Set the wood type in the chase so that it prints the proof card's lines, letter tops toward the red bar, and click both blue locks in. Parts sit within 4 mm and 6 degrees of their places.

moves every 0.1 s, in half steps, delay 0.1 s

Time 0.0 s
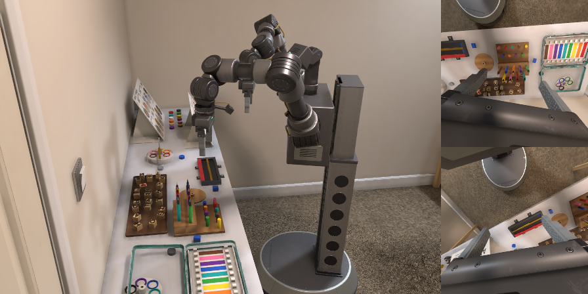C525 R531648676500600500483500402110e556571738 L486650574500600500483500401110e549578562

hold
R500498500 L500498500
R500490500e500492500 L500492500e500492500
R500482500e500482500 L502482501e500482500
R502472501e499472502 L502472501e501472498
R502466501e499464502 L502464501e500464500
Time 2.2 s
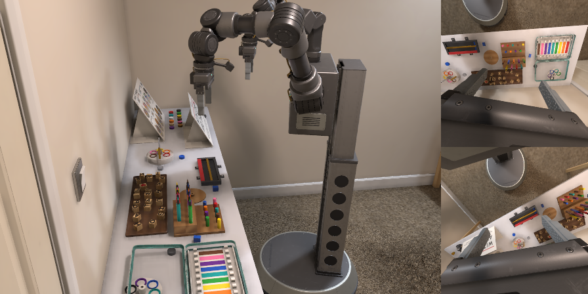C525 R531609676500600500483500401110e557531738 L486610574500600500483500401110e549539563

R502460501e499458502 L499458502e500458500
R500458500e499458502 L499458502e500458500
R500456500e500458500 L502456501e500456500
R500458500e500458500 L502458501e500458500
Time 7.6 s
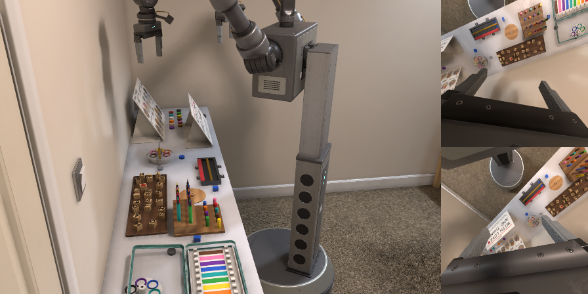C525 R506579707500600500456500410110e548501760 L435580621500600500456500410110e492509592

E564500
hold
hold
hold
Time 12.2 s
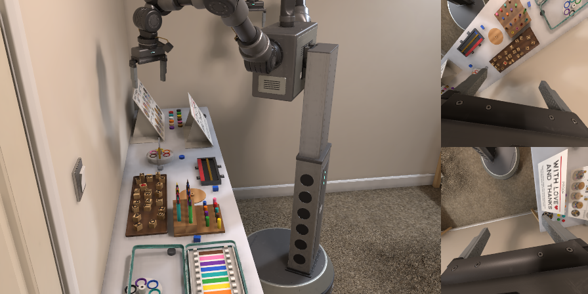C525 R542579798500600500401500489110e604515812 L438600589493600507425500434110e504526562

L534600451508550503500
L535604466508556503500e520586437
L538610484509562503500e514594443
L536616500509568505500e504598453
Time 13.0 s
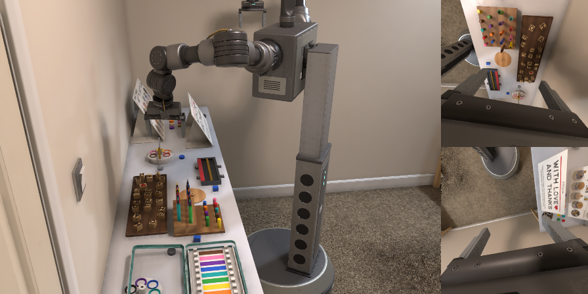C525 R543579797500600500401500489110e604515812 L452646584501597525402496521110e505564543

L525596585512596515500e451592506
L522584593511598517500e442580515
L520572594510600520500e436570524
L517558591511600523500e437558533
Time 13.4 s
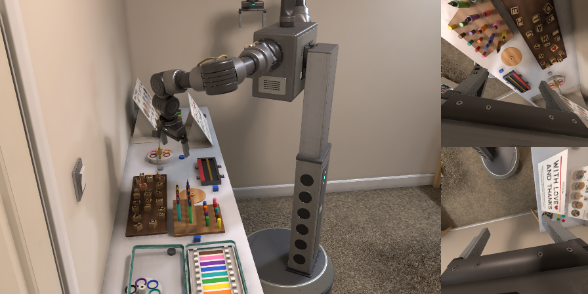C525 R543579797500600500401500489110e604515812 L457666602510595529440482578110e493582546

Re499500502 L515548588509600522500e434546538
L514538581507600524500e429532545
L509530577505608527500e426520552
L505522563503602527500e430508554
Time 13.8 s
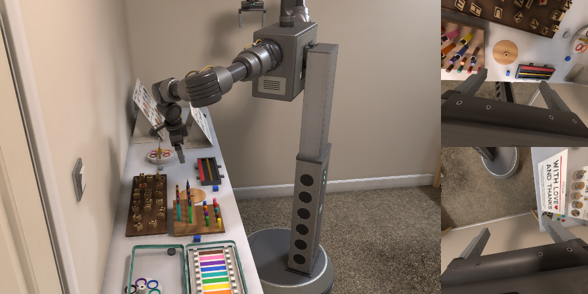C525 R543579797500600500401500489110e604515812 L460675620515595526510473596110e479589555

L502516547500592523500e443496548
L499508538498588523500e443492552
L496504528495582520500e448482550
L493500519493574519500e457476544
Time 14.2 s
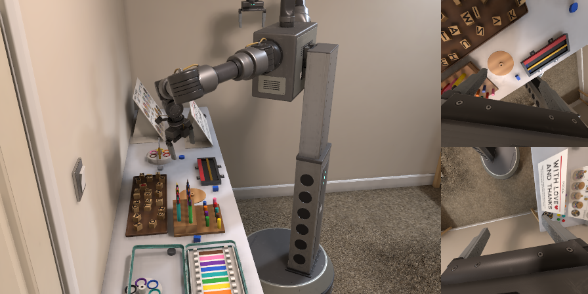C525 R542579798500600500401500489110e603515812 L460678630513598516571480568110e467588566

L489496513493568519500e462472542
L489494507492560516500e468472535
L487492502492552512500e475472534
L487492500492544510500e480474527
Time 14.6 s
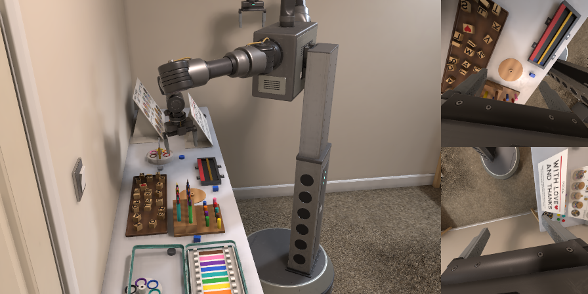C525 R542579798500600500401500489110e603515812 L458677632506600506596493528110e461582574

L488494498493536508500e484476522
L492494497494528506500e488480517
L494496498496518505500e493490514
L496496499497510503500
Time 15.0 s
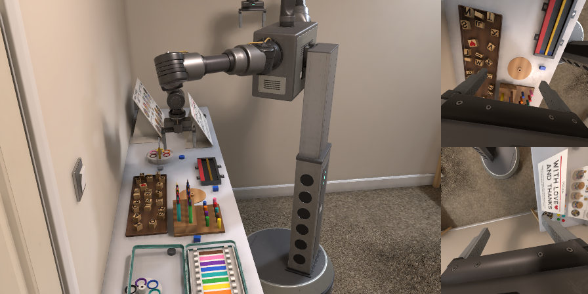C525 R542579798500600500401500489110e603515812 L456676631501600501600499504110e458578578

L498498499
hold
L500502500500500500500
L500500500
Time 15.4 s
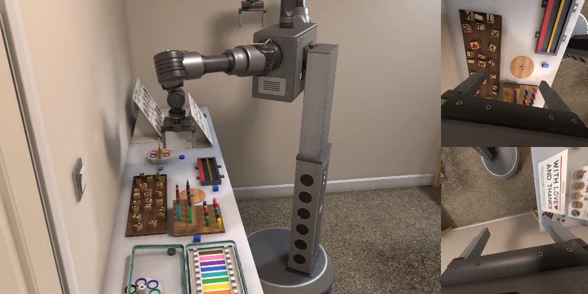C525 R543579798500600500401500489110e604515812 L455676631500600500600500501110e458578578

hold
L493506495500500500460
L476522489500500500460e503518491
L456540480500500500460e504534489
L440554472500500500460e500532494
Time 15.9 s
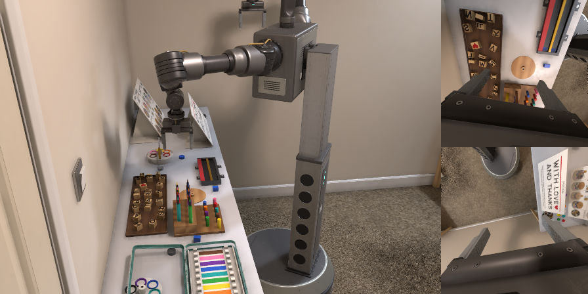C525 R543579798500600500401500489110e604514812 L452679630500600500600500501086e458581577

L431566467500500500460
L428570468500500500469
L428572468
L430574469
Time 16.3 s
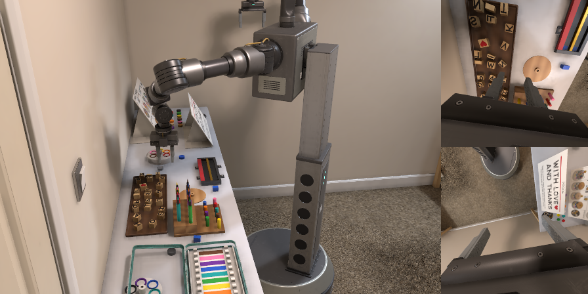C525 R542579797500600500401500489110e604515812 L438693624501600500600499501034e457588580

L434576470501500503500e489548524
L438576472e491552526
L451568476
L467556486
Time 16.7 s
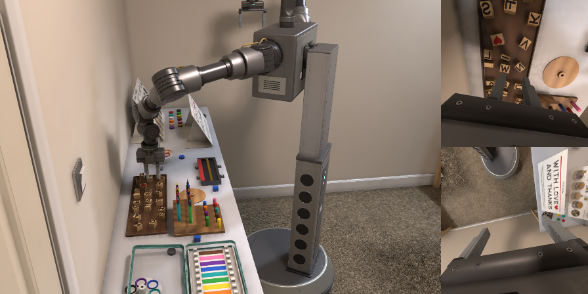C525 R542579798500600500401500489110e604515812 L425708618501600500600499501034e455598585

L483538494
L494518500
hold
hold
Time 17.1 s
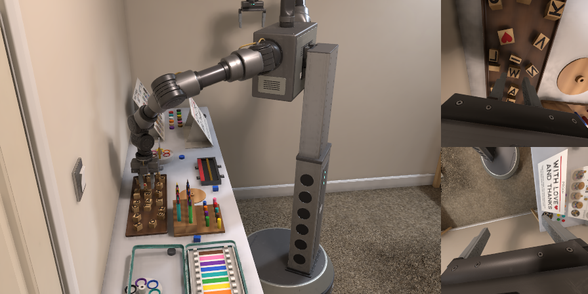C525 R542579798500600500401500489110e604515812 L422715616500600500600500501034e454601588

hold
hold
hold
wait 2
L498512499
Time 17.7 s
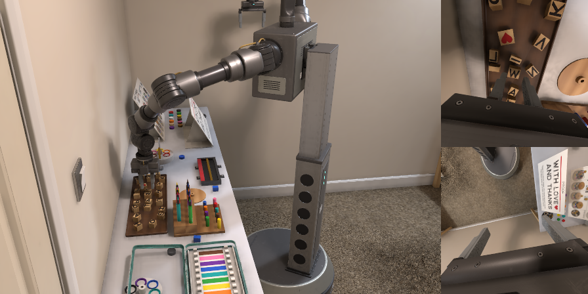C525 R542579798500600500401500489110e604515812 L422715616500600500600500501034e454601588

L496526499
L498534499
L498534499
L500532500
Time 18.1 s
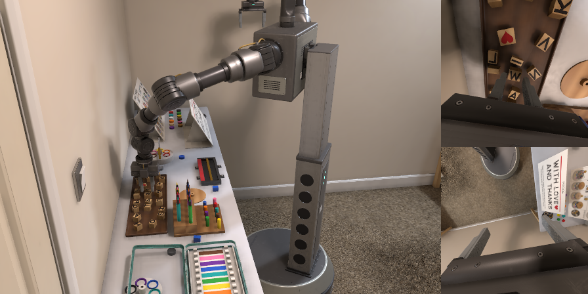C525 R542579798500600500401500489110e604515812 L421721616500600500600500501034e454605591

L500524500
L500516500
L499508502500500500467
L500502500
